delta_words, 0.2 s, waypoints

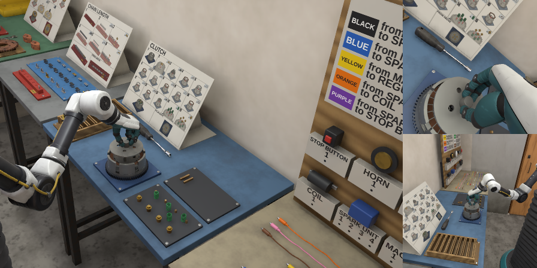R -195 869 1191, 0 100 0, 77 0 64, 12, tips 15 33 124, 24 60 125, 6 59 125, -10 42 56, -22 42 51. Base. Camera 1852, 4 57 82, 100 -7 0

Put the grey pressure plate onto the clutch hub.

R left 1 down 5 away 1 tipaway 0 close 12t502515495i499493498m500493496r500499501l500500500 B500500500
